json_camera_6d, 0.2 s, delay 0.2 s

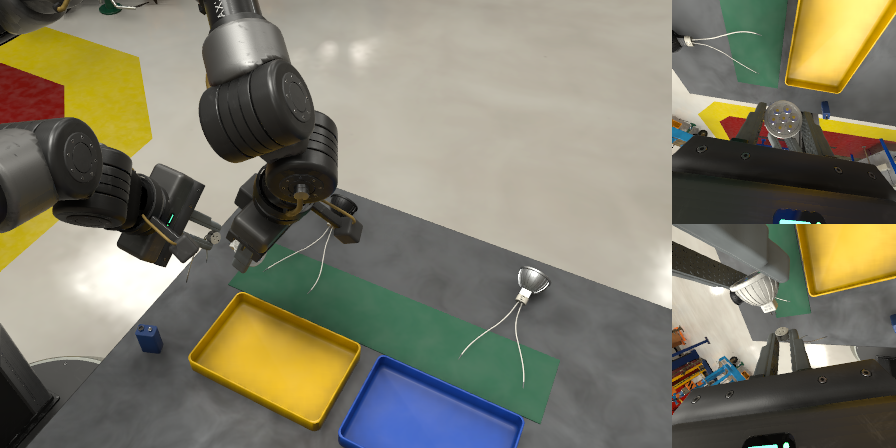R -174 13 829, 38 25 89, -42 90 -7, 16. L -103 31 793, -33 47 82, -53 62 -58, 49. Camera 751, 1 -68 -73
{"right": {"position": [-0.174, 0.013, 0.829], "rotation": [0.825, 0.350, -0.445, -0.423, 0.903, -0.073], "gripper": 0.016}, "left": {"position": [-0.103, 0.031, 0.793], "rotation": [0.779, 0.625, -0.043, -0.530, 0.622, -0.577], "gripper": 0.049}}

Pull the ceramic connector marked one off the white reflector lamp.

{"right": {"position": [-0.149, 0.006, 0.834], "rotation": [0.591, 0.667, -0.454, -0.682, 0.714, 0.161], "gripper": 0.000}, "left": {"position": [-0.053, 0.014, 0.819], "rotation": [0.909, 0.409, 0.076, -0.261, 0.703, -0.662], "gripper": 0.042}}
